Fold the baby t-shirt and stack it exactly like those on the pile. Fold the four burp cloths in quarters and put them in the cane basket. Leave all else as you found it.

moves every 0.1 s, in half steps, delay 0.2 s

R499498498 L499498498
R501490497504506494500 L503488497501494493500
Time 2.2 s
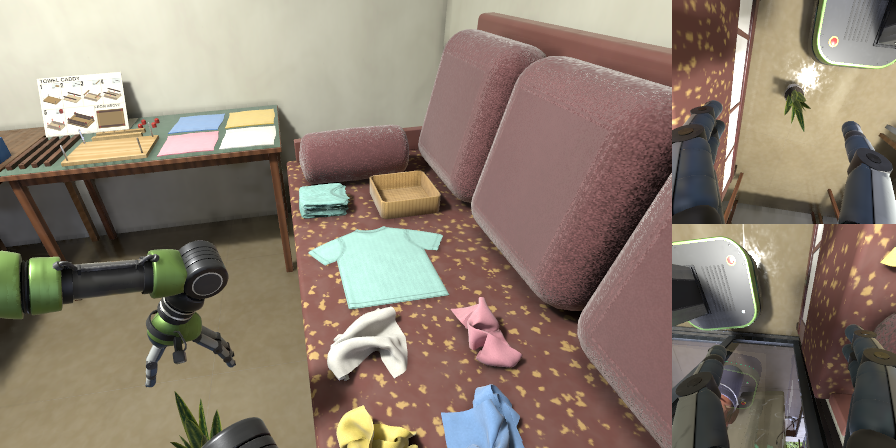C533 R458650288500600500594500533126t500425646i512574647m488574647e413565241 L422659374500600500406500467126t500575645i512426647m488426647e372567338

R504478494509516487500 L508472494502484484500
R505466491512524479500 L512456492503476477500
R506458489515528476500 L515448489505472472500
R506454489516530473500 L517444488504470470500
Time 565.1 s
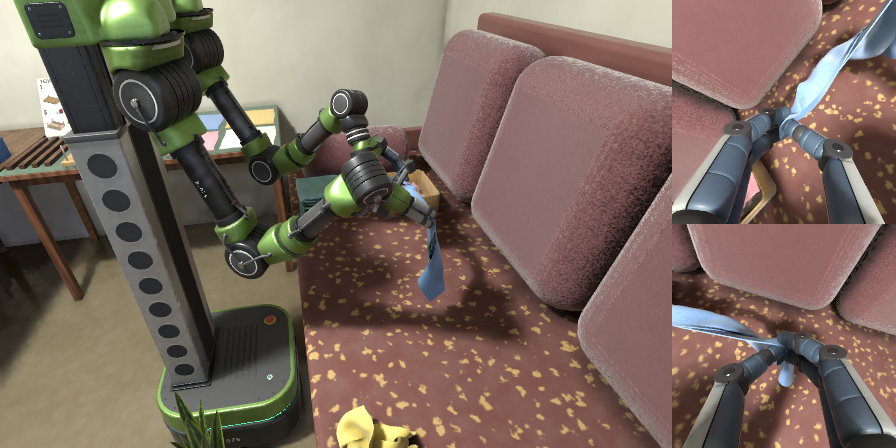C533 R544621439576563518541476412000t500494645i512501646m488504647e444635435 L536621490576565489446552434000t500504644i512499647m488500646e440628535

hold
hold
hold
hold
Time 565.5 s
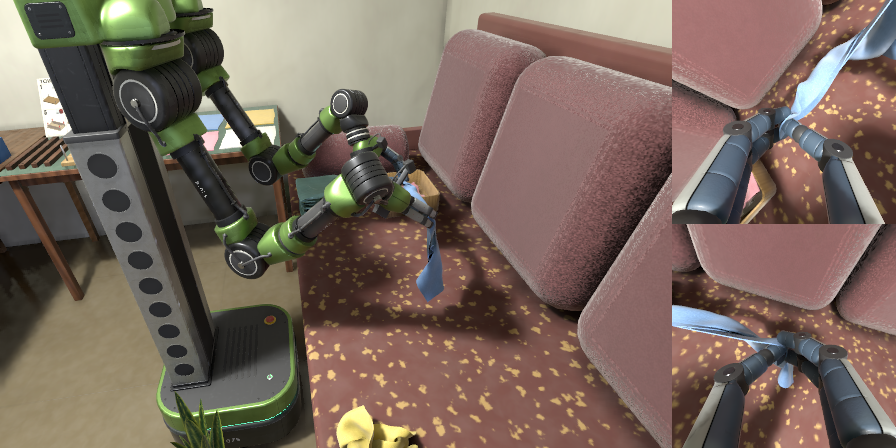C533 R544621439576563518541476412000t500494645i512501646m488504647e444635435 L536621490576565489446552434000t500504645i512499647m488500646e440628535

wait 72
R505480511497498488500 L499486507499498494500
R513464523495496478500 L499476513496496486500t500484490i500512492m500512493
R518450531490494469500 L497468519496494482500t500503498i500493499m500493499
R520446535490494467500i500482490 L498466521495492480500t500517501i500480501m500480501
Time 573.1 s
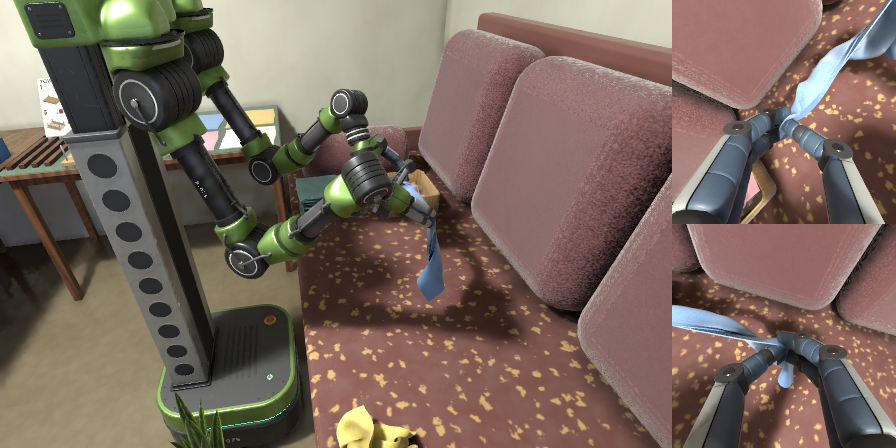C533 R545621439576562518541476412000t500494645i512501646m488504647e444635435 L536621490576564489446552434000t500504645i512499647m488500646e440628535

R522444534489494466500 L498464521495492480500t500520502i500482500m500481501
R522444534489492466500 L498468521495494480500t500520502i500481500m500480501
R521442537482492469500 L493486527490500483500t500509501i500490500m500490500
R519440537474490472500 L487506534484506485500t500503500i500495500m500495500
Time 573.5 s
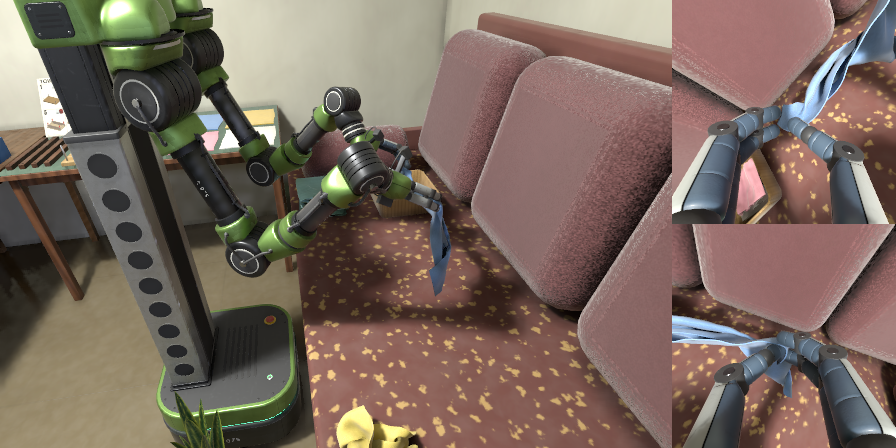C533 R549612445586547518538463415000t500494645i512501646m488504647e445635437 L537615493583555491455556430020t500520645i512483647m488483647e437631537

R519440542467490475500 L481522541481510487500
R517442543463490477500 L480528544479514488500
R516442541461490476500 L479528545477514488500m500501500
R518442540461490478500 L479530545477516488500
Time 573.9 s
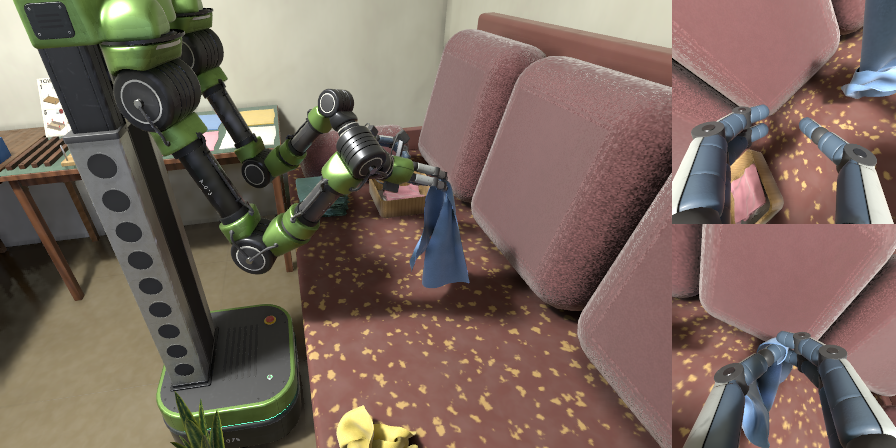C533 R553602451592536516535445424000t500494645i512501645m488504647e449634439 L535616498587547484458554427033t500525646i512476647m488475647e429635544

R518442540461490478500 L480530542477516488500
R517444538461490478500 L481532541478516490500
R514452531465490481500 L494530529473516495500
R509464525469492485500 L506530517469518499500
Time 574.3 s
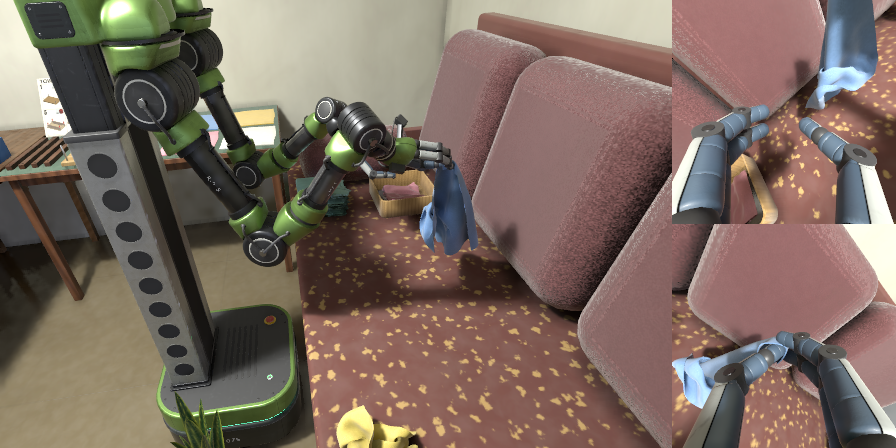C533 R556593457595528515531426440000t500494645i512500645m488504647e455631443 L532621505588538471454547425032t500525645i512476647m488476647e420639550

R506472519473494488500 L516528506463520501500
R505478515474494490500 L520528504462522504500
R504478514474494492500 L521526504460522505500
R504478514474494492500 L521526504462522504500
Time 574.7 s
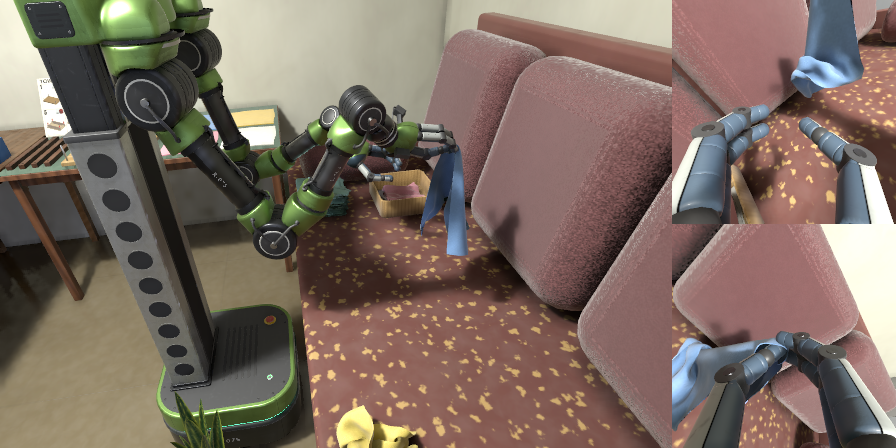C533 R558587461596522515527415455000t500495645i512500645m488504647e459629445 L533626507584531456447534423032t500525645i512476647m488476647e418639553

R505478515474494492500 L521528502462522504500
R505480515474496490500 L522528501462522504500
R504478514475496489500 L522528501462522504500
R504480514476496491500 L522526501462520504500
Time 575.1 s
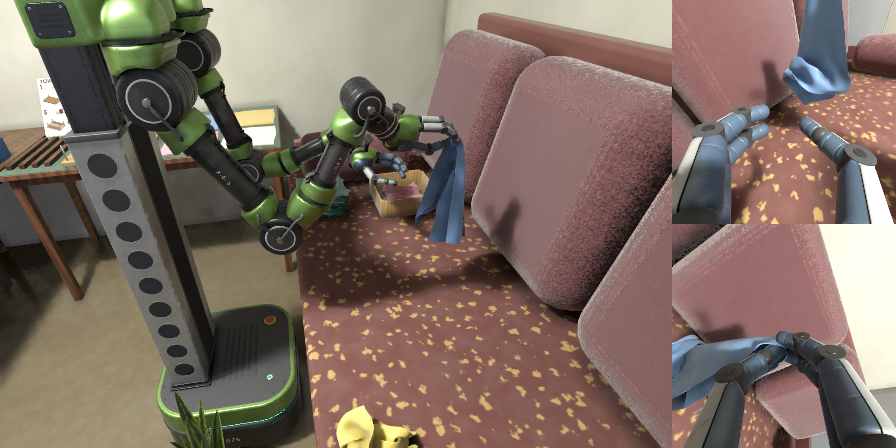C533 R559584463597520515524409467000t500495645i512500645m488504647e461628447 L536629507578524442437518424032t500525645i512476647m488476647e421638554

R502484510482496495500 L514518502472514502500
hold
hold
R497496499499500498500
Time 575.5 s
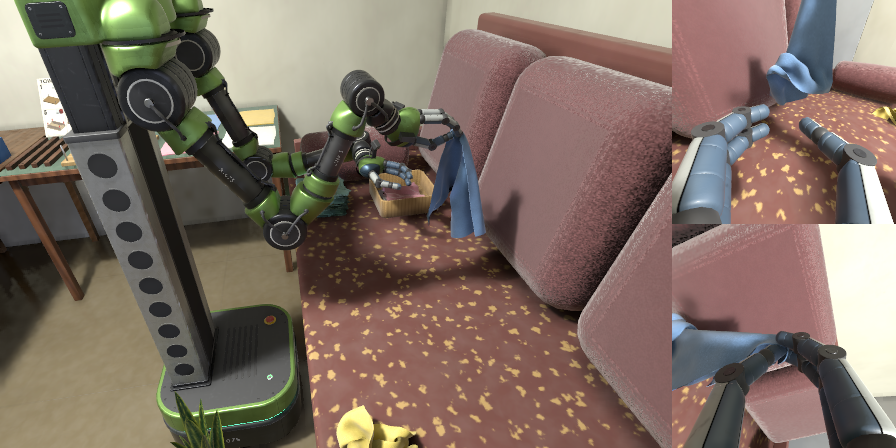C533 R560581465597518515521404480000t500495645i512500645m488504647e463627450 L540634507570512430429502430032t500525645i512476647m488476647e427636556

hold
hold
hold
hold
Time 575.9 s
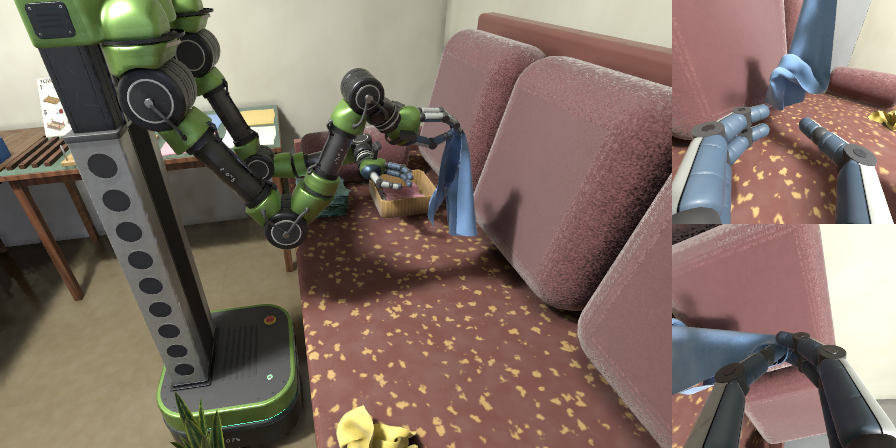C533 R560581465597518515520404482000t500495645i512500645m488504647e463626450 L540634507569510428428500431032t500525645i512476647m488476647e428636556

L497498499
R497498499 L497498497
hold
L497500497
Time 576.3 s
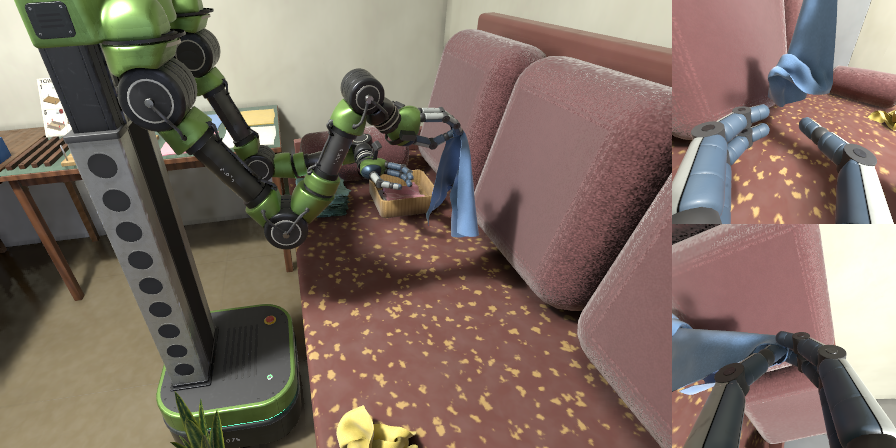C533 R560581465597517515520404482000t500495645i512500645m488504647e463626450 L540634507569511428428500431032t500525645i512476647m488476647e428636556

hold
hold
hold
hold
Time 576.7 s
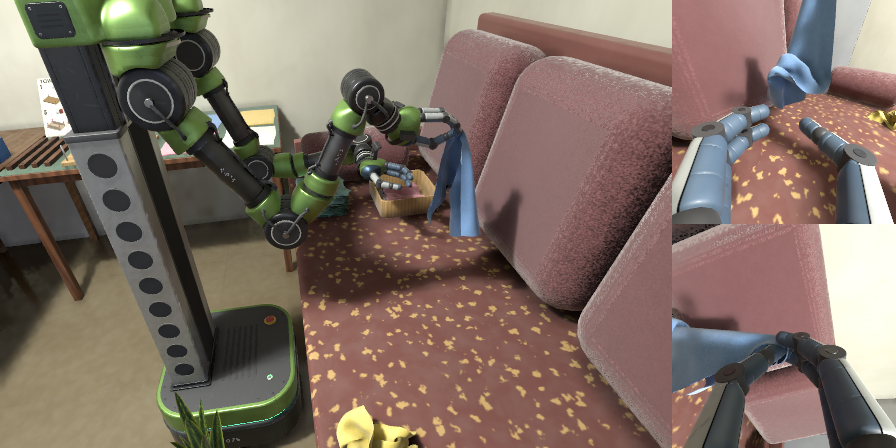C533 R560581465597517515520404482000t500495645i512500645m488504647e463626450 L540634506569511428428500431032t500525645i512476647m488476647e428636556

hold
hold
hold
hold
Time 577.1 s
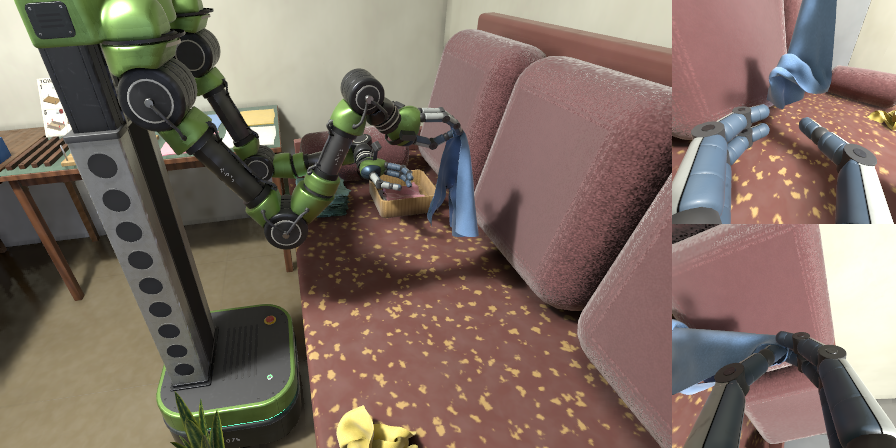C533 R560581465597517515520404482000t500495645i512500645m488504647e463626450 L540634506569511428428500431032t500525645i512476647m488476647e428636556

hold
hold
hold
hold
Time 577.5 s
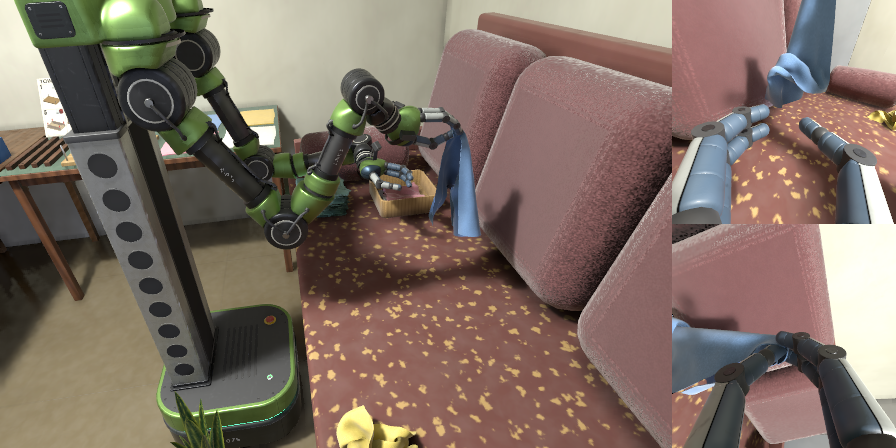C533 R560581465597517515520404482000t500495645i512500645m488504647e463626450 L540634506569511428428500431032t500525645i512476647m488476647e428636556

hold
hold
hold
hold
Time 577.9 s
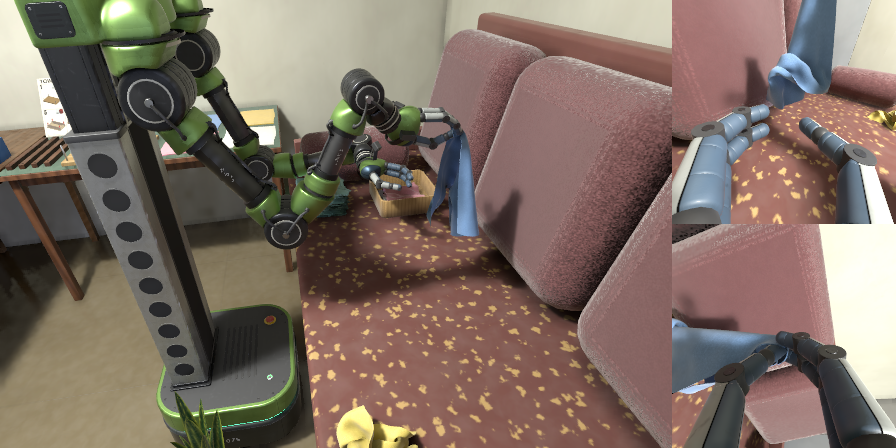C533 R560581465597517515520404482000t500495645i512500645m488504647e463626450 L540634506569511428428500431032t500525645i512476647m488476647e428636556

hold
hold
hold
hold
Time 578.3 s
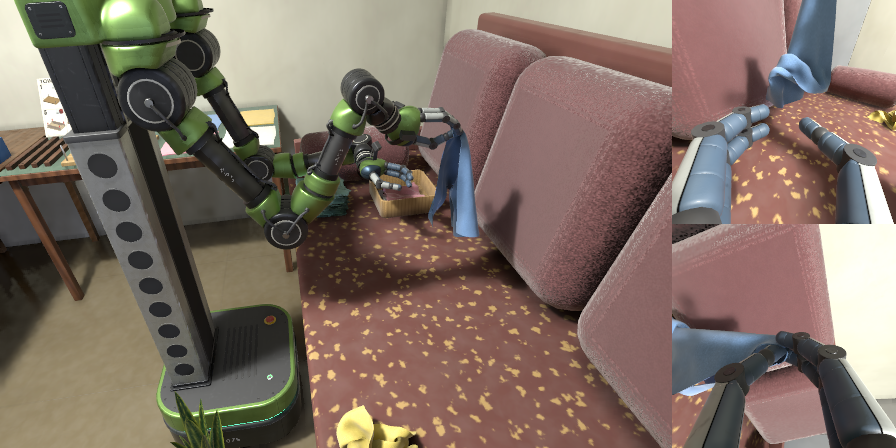C533 R560581465597517515520404482000t500495645i512500645m488504647e463626450 L540634506569511428428500431032t500525645i512476647m488476647e428636556

hold
hold
hold
R496498502504512498500 L497498499
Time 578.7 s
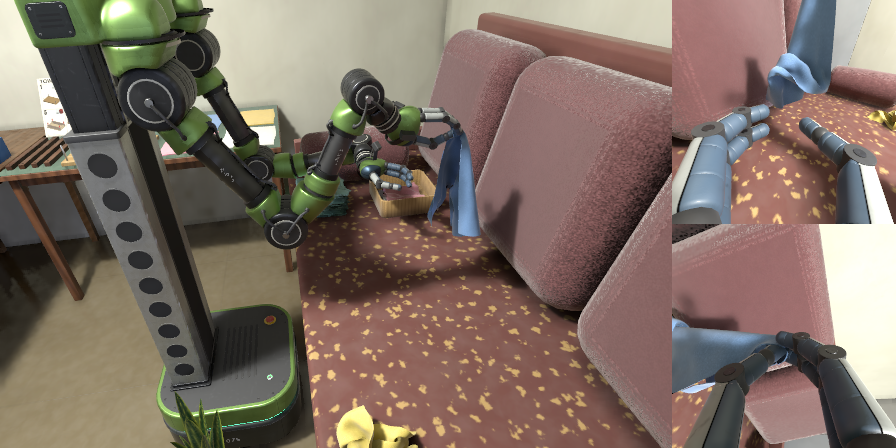C533 R560581465597517515520404482000t500495645i512500645m488504647e463626450 L540634506569511428428500431032t500525645i512476647m488476647e428636556

R495498502507524497500 L498498495
R494498505511534495500 L497498493500498500500
R494500507512538497500 L494500492
R496498506514540496500 L494500492
R496498506514540496500 L494500492500498500500
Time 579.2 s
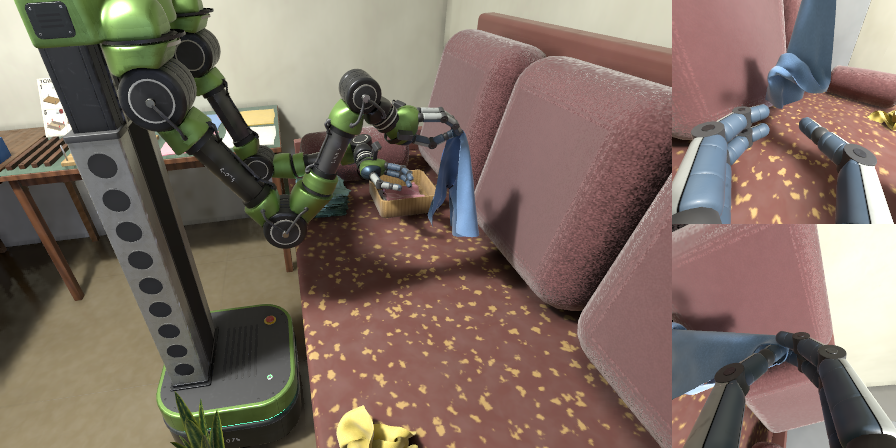C533 R560581465599516506517404477000t500495645i512500645m488504647e461627452 L540634506569511429428500430032t500525645i512476647m488476647e428636556

R496498506513540494500 L496498491500496500500
R496500506511540495500 L496498491
R496498506511538495500 L496498491
R495498504514538496500 L495500494500498500500
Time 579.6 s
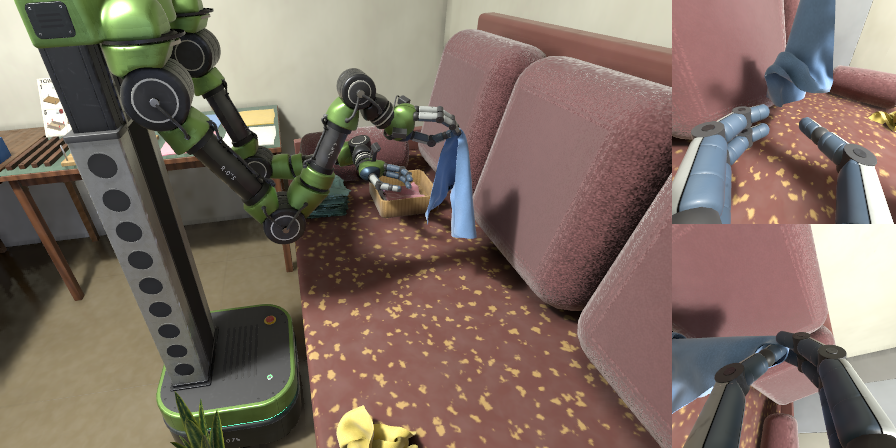C533 R560581466598514485509406467000t500495645i512500645m488504647e460628457 L539634505570511430429500429032t500525645i512476647m488476647e426637555

R497498503514538496500 L495500494500498500500
R497498503514540496500 L494500492500496500500
R498498505514540496500 L496500491
R498498505511540495500 L496500491
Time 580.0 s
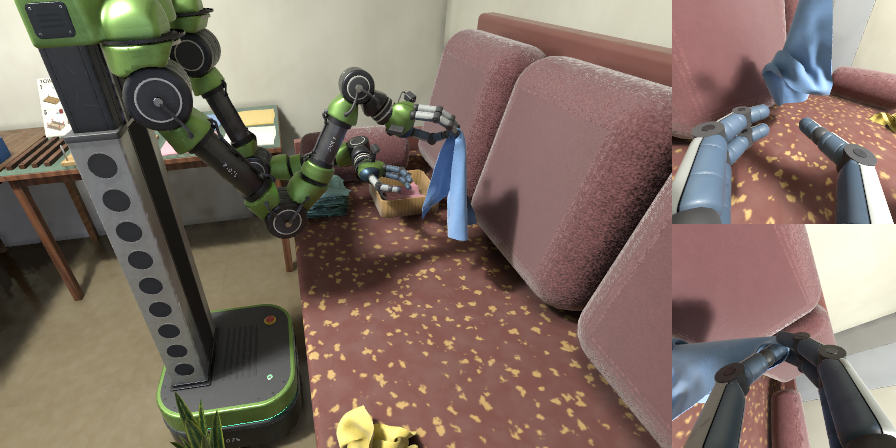C533 R560581466593514465499408460000t500495645i512500646m488504647e460627462 L539634503571511431430500428032t500525645i512476647m488476647e425637555

R498498505511540495500 L496498491500498500500
R498498505511540495500 L496498491500498500500
R497496503514540496500 L494498492
R498496505514538496500 L494500492500498500500
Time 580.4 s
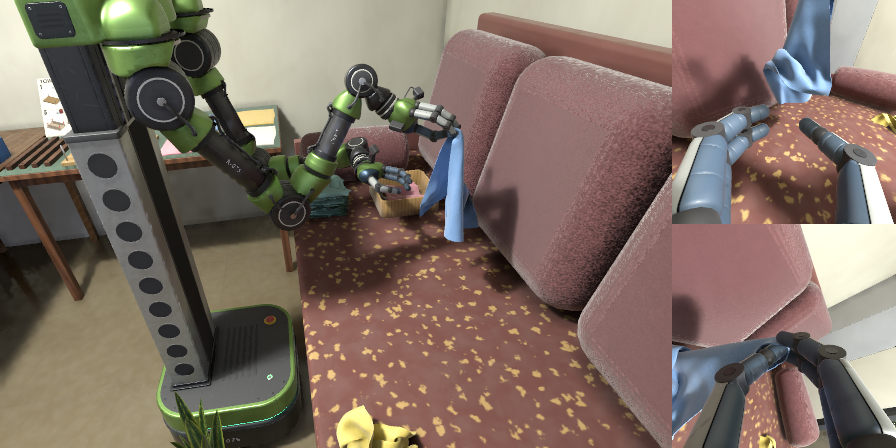C533 R560581466582515444485412455000t500495645i512500646m488504647e462624468 L539635502572511432431500427032t500525645i512476647m488476647e424637554

R499498503514538496500 L494500492500496500500
R500498504514538496500 L496500491
R499498503514540496500 L496500491
R499498503514540496500 L496500491500498500500
